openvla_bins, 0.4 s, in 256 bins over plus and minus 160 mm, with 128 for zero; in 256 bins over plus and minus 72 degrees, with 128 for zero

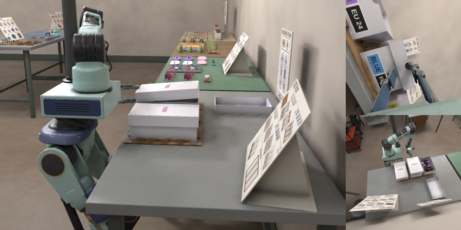R -166 -96 1739, 99 -6 -11, -8 -96 -27, 41. Base. Camera 524, 0 -96 -29

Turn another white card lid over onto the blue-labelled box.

132 133 129 129 127 132 72 128 128 128
